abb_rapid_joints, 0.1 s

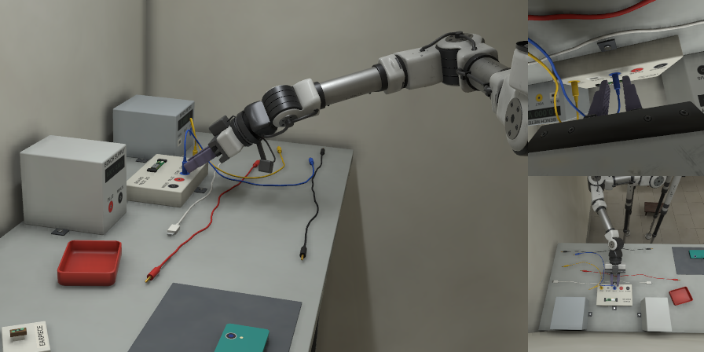R joints 69 95 -106 104 -130 32 -129, 878 -129 59, 77 12 -62, -17 98 -3, 22. Torso joints 649. Camera 303 1064 524, 31 -89 -34, -93 -35 6
MoveAbsJ [68.9,94.8,-105.7,104.5,-130.1,31.9,-128.8], vmax, fine, tool0;
g_MoveTo 22.5;
Set_torso [648.7];

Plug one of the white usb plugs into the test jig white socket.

MoveAbsJ [70.1,97.4,-104.6,107.4,-126.3,34.3,-127.4], vmax, fine, tool0;
